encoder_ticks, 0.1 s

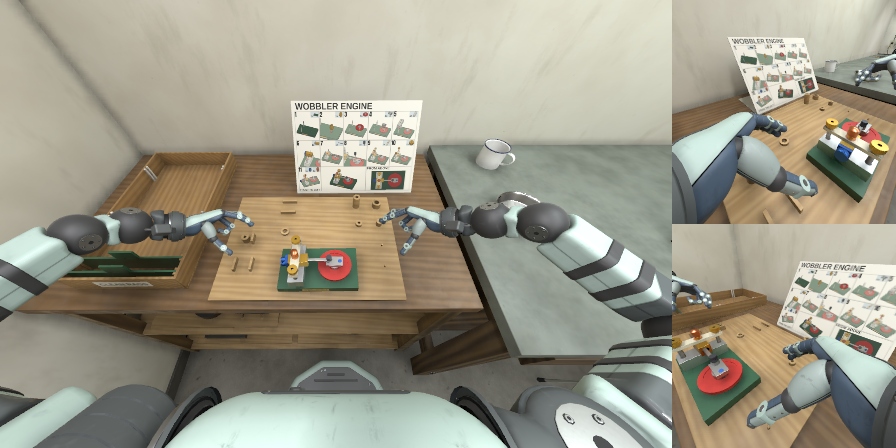R joints 64 71 120 120 44 -12 -44, 440 -142 140, -25 67 -69, 94 35 0, 81, tips 13 -10 103, 20 89 104, 5 90 106, -9 34 56. L joints 128 82 44 112 28 -31 -49, 437 239 135, -25 -71 -66, -94 33 0, 76, tips 13 4 104, 20 -83 105, 6 -87 105, -8 -34 56. Torso joints 750. Base. Head 0 53. Camera 128 0 595, 60 0 -80, 0 -100 0
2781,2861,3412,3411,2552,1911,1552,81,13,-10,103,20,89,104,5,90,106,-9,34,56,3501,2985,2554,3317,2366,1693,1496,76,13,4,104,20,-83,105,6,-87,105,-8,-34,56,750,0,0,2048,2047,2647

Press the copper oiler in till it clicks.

2781,2861,3412,3412,2552,1911,1552,81,13,-10,104,20,90,104,5,89,105,-9,34,56,3435,3011,2529,3355,2240,1731,1547,61,13,-3,104,20,-78,105,6,-76,105,-8,-34,56,750,0,0,2048,2047,2647
